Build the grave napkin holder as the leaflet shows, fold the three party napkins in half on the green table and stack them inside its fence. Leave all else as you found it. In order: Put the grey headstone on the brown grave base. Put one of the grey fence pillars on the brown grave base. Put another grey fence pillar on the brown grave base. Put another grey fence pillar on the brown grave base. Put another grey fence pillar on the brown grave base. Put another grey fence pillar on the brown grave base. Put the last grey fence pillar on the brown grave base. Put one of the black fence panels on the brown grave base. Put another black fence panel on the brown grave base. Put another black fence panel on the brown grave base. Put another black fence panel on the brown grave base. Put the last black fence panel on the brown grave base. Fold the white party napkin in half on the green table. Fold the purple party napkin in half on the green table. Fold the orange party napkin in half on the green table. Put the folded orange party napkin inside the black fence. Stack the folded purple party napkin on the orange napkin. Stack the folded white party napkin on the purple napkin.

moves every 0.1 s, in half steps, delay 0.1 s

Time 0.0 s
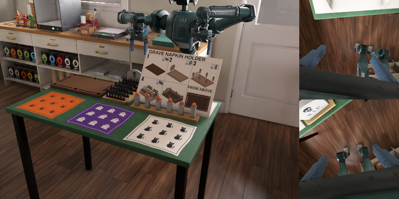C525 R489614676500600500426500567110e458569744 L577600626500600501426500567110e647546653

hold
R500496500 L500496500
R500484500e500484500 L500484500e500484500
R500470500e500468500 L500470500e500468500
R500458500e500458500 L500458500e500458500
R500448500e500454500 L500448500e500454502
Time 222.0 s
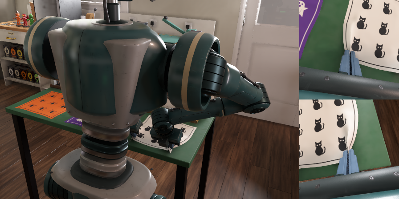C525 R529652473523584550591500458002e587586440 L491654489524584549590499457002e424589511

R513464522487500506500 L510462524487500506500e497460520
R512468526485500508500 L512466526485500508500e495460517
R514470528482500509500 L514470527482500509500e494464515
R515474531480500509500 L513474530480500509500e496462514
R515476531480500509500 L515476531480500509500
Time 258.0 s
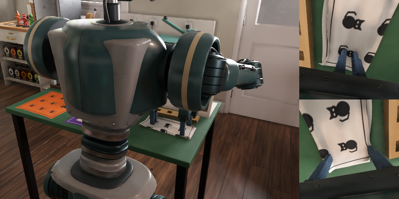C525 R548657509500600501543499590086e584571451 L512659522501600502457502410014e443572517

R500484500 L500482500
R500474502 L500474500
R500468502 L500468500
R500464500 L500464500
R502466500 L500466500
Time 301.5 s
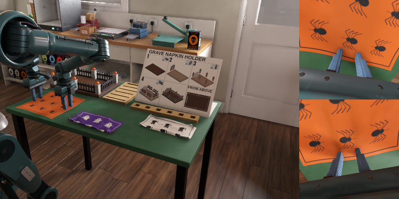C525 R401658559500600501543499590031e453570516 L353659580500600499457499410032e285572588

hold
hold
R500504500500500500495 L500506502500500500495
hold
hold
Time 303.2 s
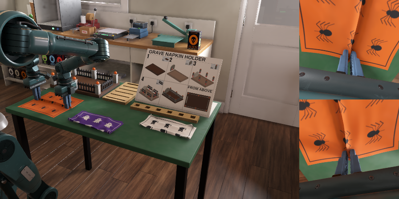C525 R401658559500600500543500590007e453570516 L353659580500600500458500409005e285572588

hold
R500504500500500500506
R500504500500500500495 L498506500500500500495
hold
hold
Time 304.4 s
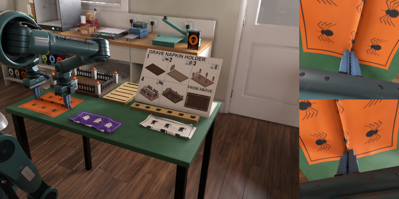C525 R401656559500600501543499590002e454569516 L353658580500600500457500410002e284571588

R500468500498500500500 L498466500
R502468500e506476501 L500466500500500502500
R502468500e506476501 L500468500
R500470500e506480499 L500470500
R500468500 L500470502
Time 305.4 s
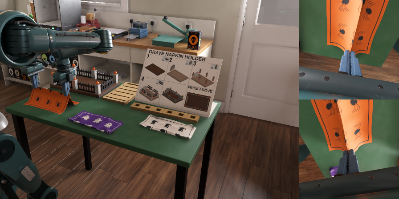C525 R401639559500600500543500590002e457560515 L353640581500600500457500410002e282562590

R502468502 L500470502
R503470505500500502500 L502468502
R505472507 L503470507
R507472509 L506470511
R506472513 L506472515
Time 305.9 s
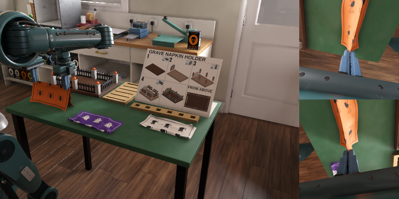C525 R402630561499600500543500590002e458556514 L354632582500600500457500410002e281558590

R508474515 L508474515
R509478520 L509478520
R510480524e495484507 L511482522
R512486526 L510488526
R514492527 L512492526
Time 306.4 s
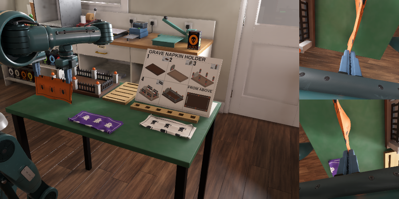C525 R404624566499600500543501591002e457552516 L356626588500600499457499410002e283556591

R514498527 L514496528
R514504527 L514502528
R511512522502500498500 L509512522502500500500
R506518513503500496500 L504520513504500499500
R500522498505500497500 L498522498507500497500
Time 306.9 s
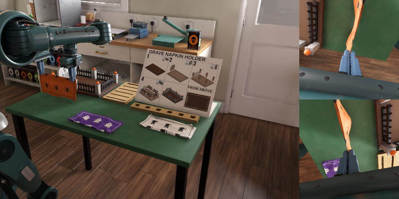C525 R407626572500600500542499591002e455554517 L359628594500600501457501410002e285557591

R494522487507500497500 L494522487507500497500
R491520480507500497500 L491520480507500497500
R491520478505500497500 L489520480506500499500
R491520478505500497500 L489522480506500499500
R489520478507500497500 L491522480507500497500
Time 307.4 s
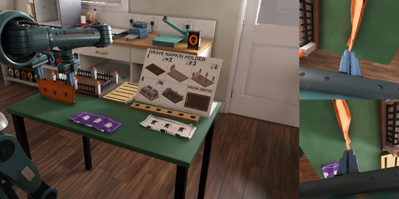C525 R405632568503600506542493590002e457556516 L357634589502600507457507410002e283559590

R489520478509500497500 L489520480507500495500
R491520480509500497500e503502496 L489520480509500495500e490502498
R491520480509500495500 L491520480509500497500e494504499
R491520480509498495500 L491520482509500497500
R491520478509498495500 L489520480509500495500
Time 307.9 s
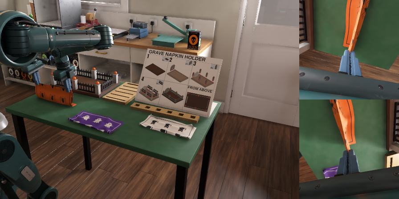C525 R402637562506599514542485590002e457558515 L354639584506599514458515411002e280562590

R491520478507500495500 L491520480509500495500
R491520480507502495500 L491520480509500497500
R491518482509500497500 L491520482509500497500
R492514485507500497500 L492514487507500497500
R496508489504500499500 L495508491504500499500
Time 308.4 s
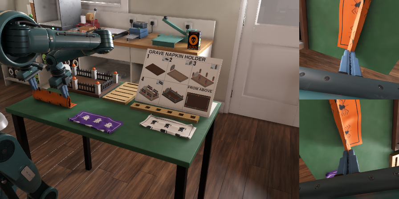C525 R400642557510597521541477588002e457561514 L352644579510597521458523412002e279565589

R499504496 L497504495
hold
hold
hold
hold
hold
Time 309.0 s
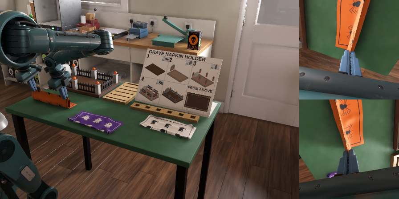C525 R400643557510597522541476588002e457562514 L352645578510597522458524412002e279566589

hold
R499502496500500498500 L498502498
R497504493502500498500 L497504495502500498500
R494510487505500497500 L494510489505500497500
R493512481505500497500 L491512482507500497500
R489514478507500495500 L489514478507500497500
R491514480507500495500 L489514480507500497500
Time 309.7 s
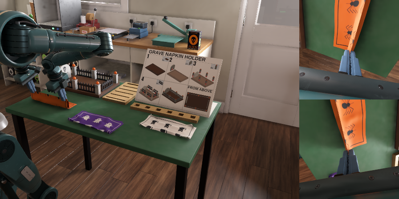C525 R398645554512596525541473587002e457565514 L350647575512596525459528413002e278569588

R491514480507500497500 L491514480509500497500
R491514478507500497500 L491514480509500497500
R489514478507500497500 L491514478507500497500
R489514478505500497500 L489514480505500497500
R491514480505500497500 L489516480504500499500e503512496
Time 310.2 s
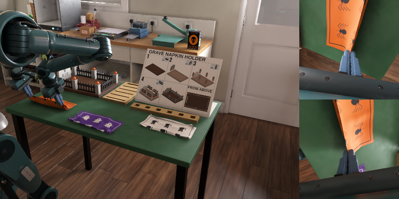C525 R396649548515594531540466585002e455570514 L348650570515594531460535415002e277573586

R491516480505500497500 L491516480504500499500
R491516478505500497500 L491516480506500499500
R489516478504500499500 L489516480505500497500
R489514478504500499500e491514505 L491514480
R489514478 L489514480
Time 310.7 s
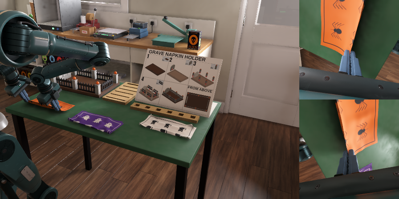C525 R393653543517592535539461584002e453575515 L345655564517592535461539417002e277578585

R492510485 L492510485
R497506491 L496506489502500500500
R499502496
hold
hold
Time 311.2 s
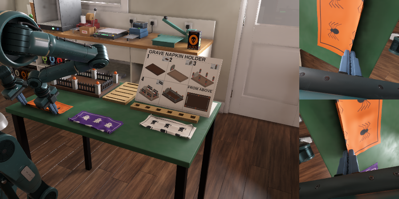C525 R392655539517592535539461583002e452576515 L344656561517592535461539417002e278580584

hold
hold
hold
R500500500500500500518 L500500500500500500518
hold
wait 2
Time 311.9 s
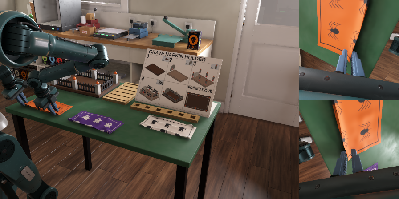C525 R392655539517592535539461583020e452576515 L344656561517592535461539417020e278580584

hold
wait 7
R498494498 L498496498498500502500
R497488495498500502500 L497488495
R495476491495500503500 L495476491495500503500
R494466489491500505516 L494468487493500505516
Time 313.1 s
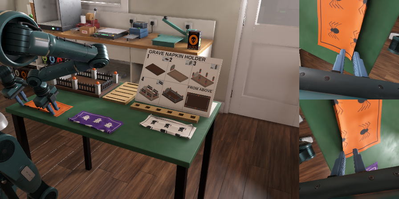C525 R391652538516593534539463584020e453575515 L343654560516593533460537416020e277579584

R497470493485500506500 L495470491487498508500
R498480498480502509500 L496478497478498509500e494468509
R502486502476502512500 L500486502474500510500e496466510
R503490505473500514500 L501490504474500512500
R503490507473500514500 L503490505473500514500
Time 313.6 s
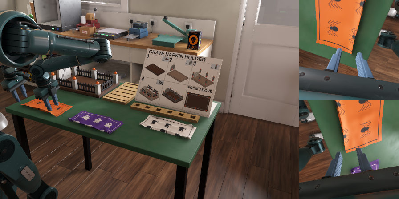C525 R391646538507599515542483589036e456568513 L343648559507599515458517411036e276571587

R501490506474500512500 L503490505474500512500
R499492504480500509500 L502494502480500509500
R500496502489500506500 L502496502487500504500
R502498500495500503500
R502500500
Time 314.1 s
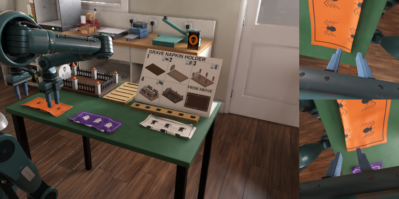C525 R391645539500600500543500591036e458566513 L343647560500600500458500409036e277568588

L500500500
hold
R500502500500500500491 L500500500500500502491
R498506498 L500506500
R498512498502500498500 L500512500502500498500
R499524496505500497500 L498524498505500497500
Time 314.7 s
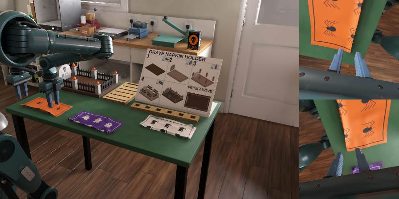C525 R391646538500600500543500590027e457567513 L343647560500600500458500409027e277569587

R499536494507500497500 L497534495507500497500
R499540496507500497500 L499540496506500499500
R499538496505500497500e491516505 L498538498504500499500
R500528498 L500528500
R500518500 L500518500
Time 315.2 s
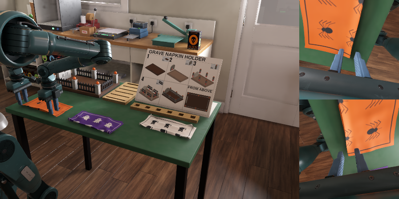C525 R391655537503600505542494590027e455572513 L343656559502600505458505410027e278574586

R500512500 L500512500
R500510500 L500510500
R500508500 L500508500
R500506500 L500506500
R500504500
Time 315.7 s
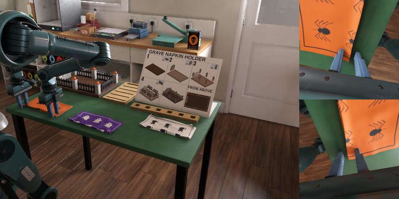C525 R391658537503600505543494590027e455573513 L343659559502600505458505410027e278575586

L500506502
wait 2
R502504502500500500495 L502506502502500500495
R503504505500500500491 L501506504502500500491
R505504507 L503506507
R503504505500500500496 L504504513502500500495
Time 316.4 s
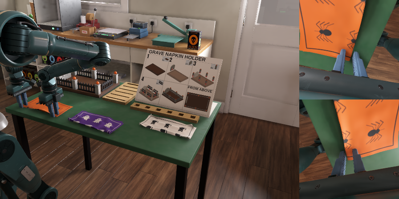C525 R391658538503600505542494590018e455573513 L343659559502600504457504410018e278575586

R503504507 L504504513
R503504505500500500495 L503504509500498500496
R503504507 L503504509
R505504507500500500497 L504504511502500498496
R507504509
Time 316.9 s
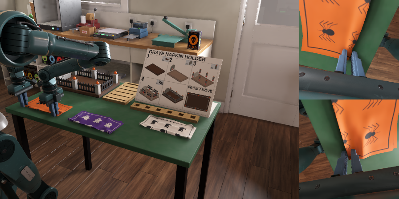C525 R391658539502600505542494590009e455573513 L344659560502600505458505410009e279575586

R509506509 L503506509500500500495
L503504509500500500495
R507506507 L502506511
hold
R507506507 L501506508
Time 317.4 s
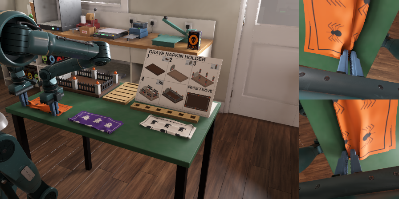C525 R391658539502600505542495590009e455573513 L344659561502600504457505410007e279575586

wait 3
R507502505 L501502508
R507498507 L501498508
R507490507 L501490508
R507480507 L501484506e501484506
R505476507500500500495 L501480504
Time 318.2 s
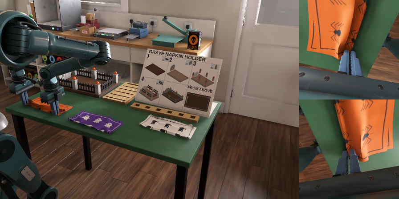C525 R392656541503600505542494590006e456571513 L344657562502600505457505410002e279573587

R503476505 L501476504
R505476507 L503476507
R505478509 L503478509
R503486507
L502496502
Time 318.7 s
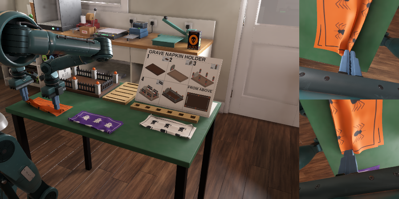C525 R393650543502600505542494590000e457568513 L345651564502600505457505410002e278570588

hold
R500500500 L500500500
R500500500500500500534
R498500500
R494500497 L500498500
R487500494498500502500 L498496498
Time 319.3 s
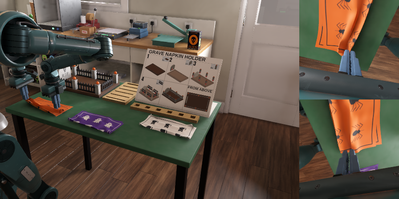C525 R393649542502600505542494590014e457568513 L345651564502600505457505410002e278570588

R479500491 L499494496
R477502490 L499494496
R477502490498500500500 L499494496
R477506494 L498494498
R478510499498500502500 L498494498
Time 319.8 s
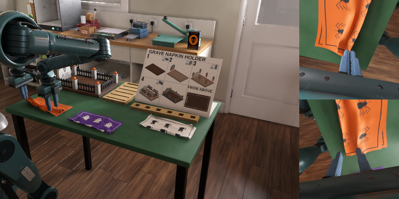C525 R388650540502600503542496590034e453570516 L344649563502600505457505410002e278569588

R481514505 L497496495
R486518510 L497494495
R492520511 L499494496
R496522510 L499494496
R501518506 L498496498
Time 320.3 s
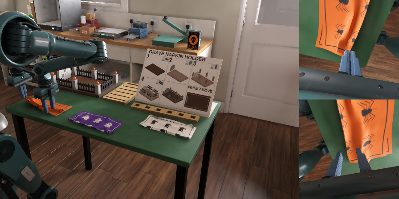C525 R384654542501600503542497590034e450574518 L344648562502600505457505410002e277569588

R501512504 L500496500
R500508502 L500498500
R500508500
R500508500
R500508500
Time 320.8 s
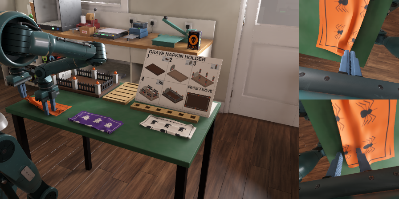C525 R384657543501600503542497591034e449575518 L344647562502600505457505410002e277568588

R500506500
hold
hold
R500502500500500500495
R500504500
hold
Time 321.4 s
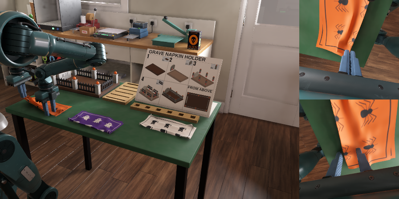C525 R384658543501600503542496590029e449575518 L344647562502600505457505410002e277568588

hold
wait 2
R500504498498500500496
hold
R499504496498500502496
hold
